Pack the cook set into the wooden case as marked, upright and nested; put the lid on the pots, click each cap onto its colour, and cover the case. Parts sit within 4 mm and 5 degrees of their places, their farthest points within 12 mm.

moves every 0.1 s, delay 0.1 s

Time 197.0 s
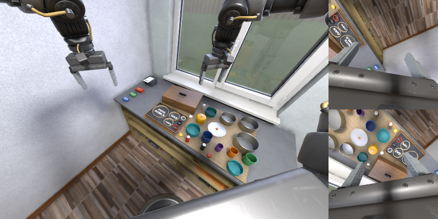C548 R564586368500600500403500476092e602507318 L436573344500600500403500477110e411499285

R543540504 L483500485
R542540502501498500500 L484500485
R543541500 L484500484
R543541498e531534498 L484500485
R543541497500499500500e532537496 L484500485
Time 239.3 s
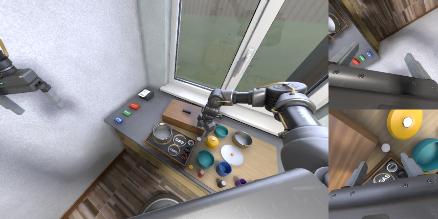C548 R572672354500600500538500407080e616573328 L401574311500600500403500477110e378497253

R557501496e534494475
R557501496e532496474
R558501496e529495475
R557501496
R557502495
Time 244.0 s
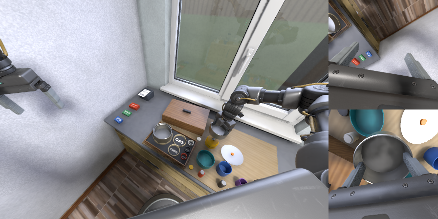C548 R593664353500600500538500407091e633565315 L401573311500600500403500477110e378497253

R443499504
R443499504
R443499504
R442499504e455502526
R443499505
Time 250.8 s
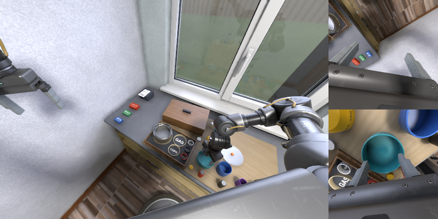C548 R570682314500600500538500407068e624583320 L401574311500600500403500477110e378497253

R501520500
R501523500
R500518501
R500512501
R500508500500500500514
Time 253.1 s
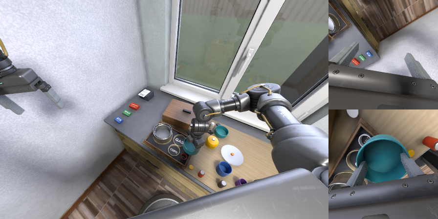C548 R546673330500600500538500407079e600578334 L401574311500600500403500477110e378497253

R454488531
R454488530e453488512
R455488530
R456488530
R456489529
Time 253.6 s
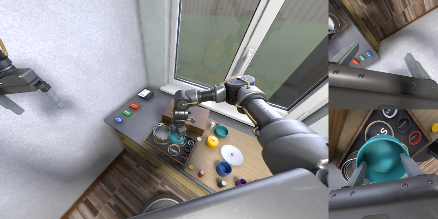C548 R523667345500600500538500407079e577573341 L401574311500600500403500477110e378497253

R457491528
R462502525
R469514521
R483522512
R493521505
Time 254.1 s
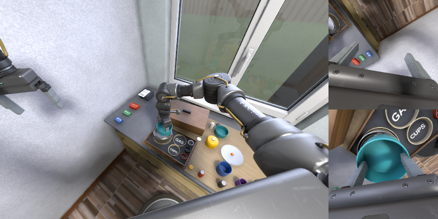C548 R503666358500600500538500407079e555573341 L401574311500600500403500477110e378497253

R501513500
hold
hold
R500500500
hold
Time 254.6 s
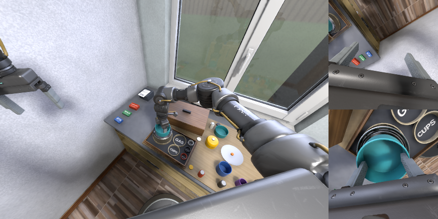C548 R501672359500600500538500407079e552577340 L401574311500600500403500477110e378497253

hold
hold
hold
R500503499
R500507499
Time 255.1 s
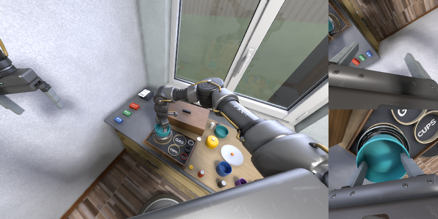C548 R501672359500600500538500407079e552577340 L401574311500600500403500477110e378497253

R500510499
R500512500
R500519500
R500525500
R500524500
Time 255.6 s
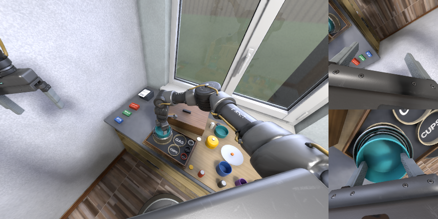C548 R501679359500600500538500407079e551580339 L401574311500600500403500477110e378497253

R499518500
R500512500
R500508499
hold
hold
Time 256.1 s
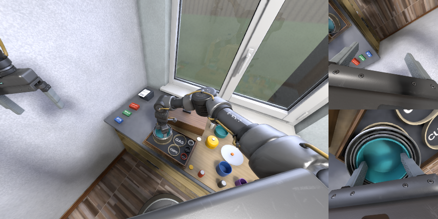C548 R501686359500600500538500407079e548586337 L401574311500600500403500477110e378497253

R500500500
hold
hold
R500500500500500500491
hold
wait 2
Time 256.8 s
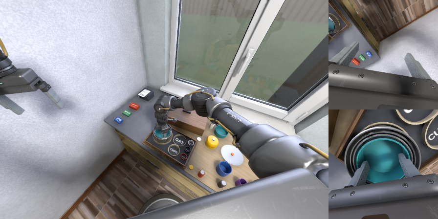C548 R500686359500600500538500407070e548586337 L401574311500600500403500477110e378497253

R500500500
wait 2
R500494500
R500486500
R500473501
R503464500e512474508
R518464501e524473510
R535472501499500500488e538479509
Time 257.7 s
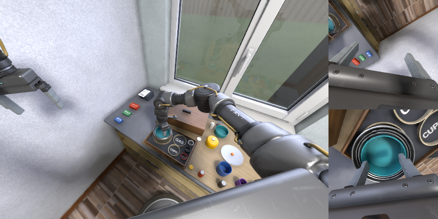C548 R501677359500600500538500407070e551580339 L401574311500600500403500477110e378497253

R551485503499501500500e551487506
R557495503
R561500504
R560501503
R560501503
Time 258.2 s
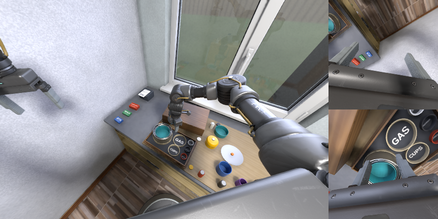C548 R524670360500600500537500407058e575574341 L401574311500600500403500477110e378497253

R560501503
R560501503e547493488
R560501503
R560501504
R560501503
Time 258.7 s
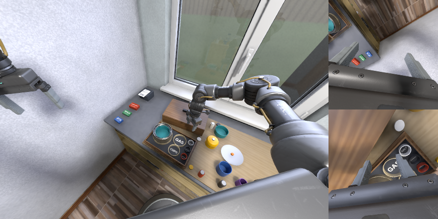C548 R557670363500600500537500407058e604571334 L401573311500600500403500477110e378497253

R560501503
R560501503
R560502503e532494480
R560504503e528495481
R559507504e523497483
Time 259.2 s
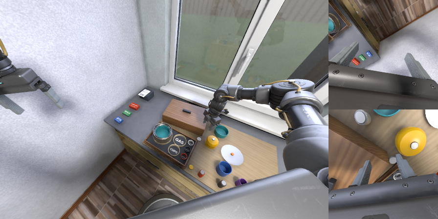C548 R584671364500600500537500407058e619569326 L401573311500600500403500477110e378497253

R558511504
R551517503
R545522502
R530523501
R515520501
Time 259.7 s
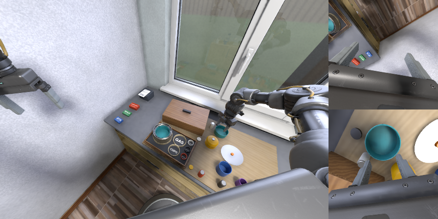C548 R612678366500600499537499407058e627572320 L401574311500600500403500477110e378497253

R505513500
hold
hold
hold
hold
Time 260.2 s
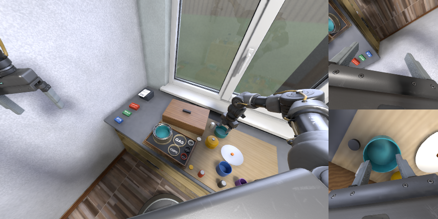C548 R616683366500600500537500407058e627575320 L401574311500600500403500477110e378497253

R499506501
R498512501
R498517501
R500518501
R500516500
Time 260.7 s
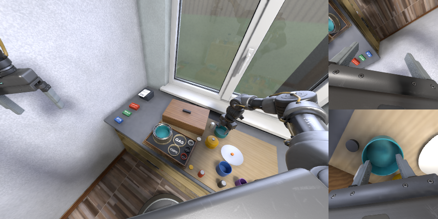C548 R615689367500600499537499407058e624579321 L401574311500600500403500477110e378497253

R500511500
R500507499
R500505500501500500512
R500503500
R500502500
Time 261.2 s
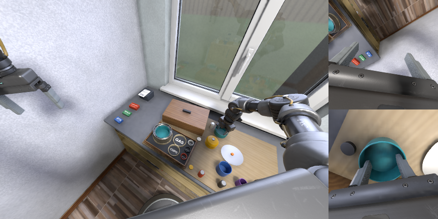C548 R615693367500600500537500407058e623582321 L401574311500600500403500477110e378497253

hold
hold
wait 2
R500495500
R500487500
R500474500
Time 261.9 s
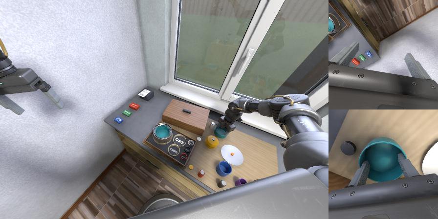C548 R615692367500600500537500407068e623582321 L401574311500600500403500477110e378497253

R499462500
R494452500e514468495
R487448499
R471456498
R457469497
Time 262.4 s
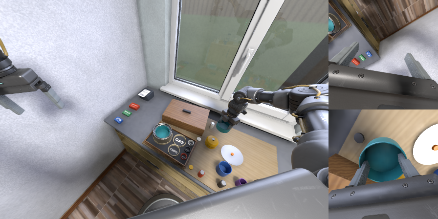C548 R612671367500600501537501407068e629569319 L401574311500600500403500477110e378497253

R446484497
R443493497
R440498497e472501522
R441499496e470500521
R441498496
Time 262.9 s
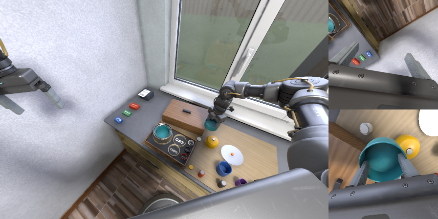C548 R585665365500600500537500407068e622566325 L401573311500600500403500477110e378497253

R441498496
R441499496
R440498497
R441498497
R441498496e452501518
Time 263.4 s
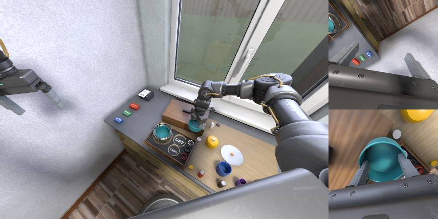C548 R555665363500600500537500407068e604568335 L401574311500600500403500477110e378497253

R441498496
R441497496
R441497496
R442498496
R442498497
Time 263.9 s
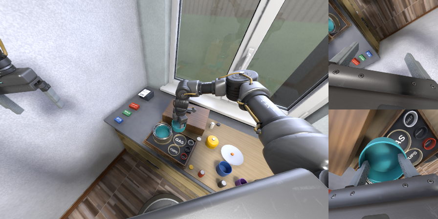C548 R525663361500600500537500407068e580569341 L401573311500600500403500477110e378497253

R442500497
R452511496
R461521497
R479525499
R492522500e486511496
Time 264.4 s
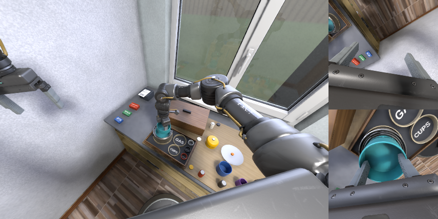C548 R501668359500600500537500407068e555573341 L401573311500600500403500477110e378497253

R500513500
R501505500
hold
hold
hold
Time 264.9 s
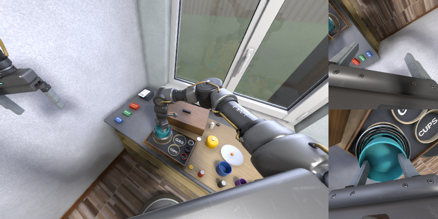C548 R500673359500600500537500407068e551577339 L401574311500600500403500477110e378497253

R500503500
R500508500
R500514499
R500517499
R500522500
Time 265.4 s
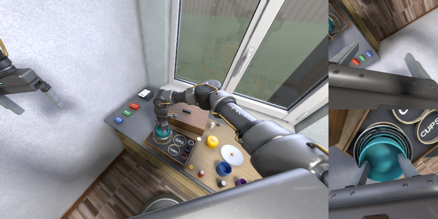C548 R500677359500600500537500407068e550579339 L401574311500600500403500477110e378497253

R500524500
R500520500
R500514500
R500507500
hold
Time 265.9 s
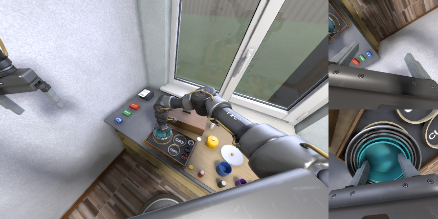C548 R500687359500600500537500407068e548586337 L401574311500600500403500477110e378497253

hold
hold
hold
R500500500500500500492
hold
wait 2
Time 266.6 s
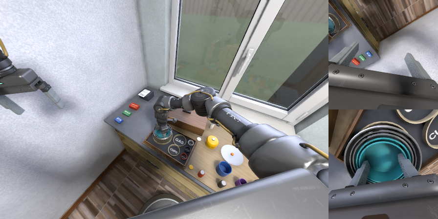C548 R500687359500600500537500407061e547586337 L401574311500600500403500477110e378497253

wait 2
R501494500
R501486500
R500473500
R502463500
R511455503
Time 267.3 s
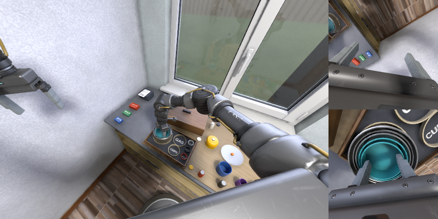C548 R500682359500600500537500407060e549583338 L401574311500600500403500477110e378497253

R523454505499500500484
R539466507e540472508
R551480510
R558493511
R559498512
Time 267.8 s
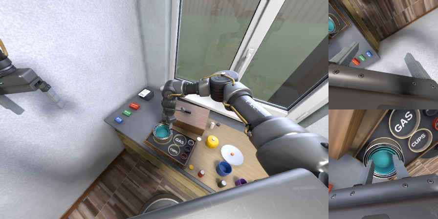C548 R517663363500600500537500407044e571569342 L401573311500600500403500477110e378497253

R560500512
R559500512
R558500511
R558500511
R559500511e537492489
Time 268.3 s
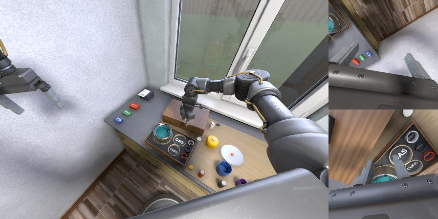C548 R543663368500600500537500407044e590567339 L401573311500600500403500477110e378497253

R559500512
R558499512
R558500511
R559499512
R559500512
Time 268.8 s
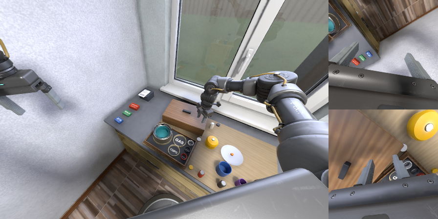C548 R573663374500600499537500407044e608566333 L401574311500600500403500477110e378498253

R557503512
R553508510
R537523507
R518537503
R504538501
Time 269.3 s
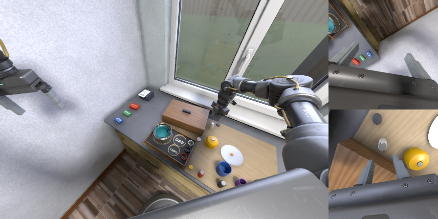C548 R599667380499600499537500407044e615568329 L401574311500600500403500477110e378498253

R500528501501500499500
R499514500
hold
hold
hold
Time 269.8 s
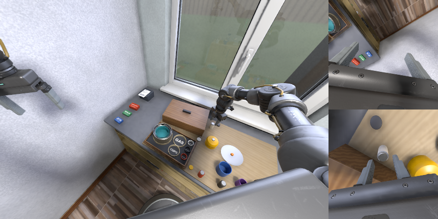C548 R600679380500600500537500407044e612576330 L401574311500600500403500477110e378497253

hold
R499511501
R500521500
R500524499
R500518500
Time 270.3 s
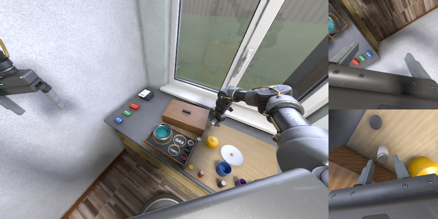C548 R600683380500600500537500407044e610579330 L401574311500600500403500477110e378497253

R499512501
R500509500500500500460
R500505500500500500460
R500503499500500500460
hold
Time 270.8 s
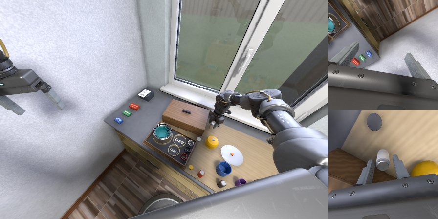C548 R600690380500600500537500407043e607584330 L401574311500600500403500477110e378497253

R500501500500500500471
hold
hold
hold
hold
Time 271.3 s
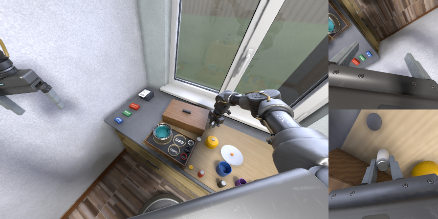C548 R600690380500600500537500407028e607584331 L401574311500600500403500477110e378498253

hold
R500494500e504492501
R500487500
R501473500
R500462499500499500500
R498451499500497500500
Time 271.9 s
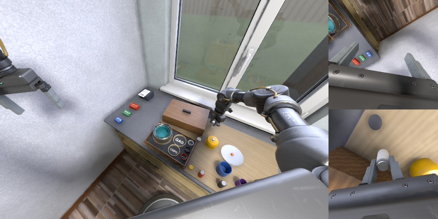C548 R600680380500600500538500407028e611575330 L401574311500600500403500477110e378497253

R493447498500495500500
R480451495500494500500
R464461491499494501500
R451478487499494500500e491485506
R445492486499494500500e482491510
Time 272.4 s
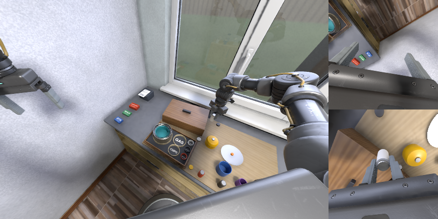C548 R590660377500600500545500411028e616564329 L401574311500600500403500477110e378497253

R442500486500494500500
R442501485500494500500
R443502485500493500500
R443502485500493501500
R443502485499494501500
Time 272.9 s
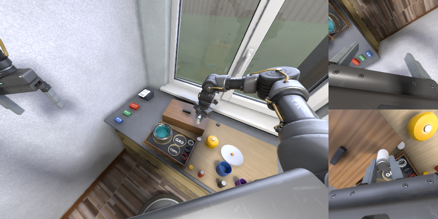C548 R562660370500600500555500417028e605562335 L401574311500600500403500477110e378497253

R443501485500494500500
R442501485500494500500e459503512
R442502485500494500500e454502512
R443502485500494500500
R442501485500493501500
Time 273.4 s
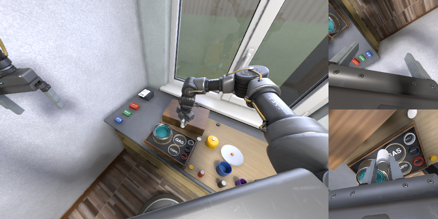C548 R533660362500600500563500423028e586564341 L401573311500600500403500477110e378497253

R443501485500493501500
R443502485500494500500
R443503485500494500500
R442503485500494500500
R443504485500494500500e446504492
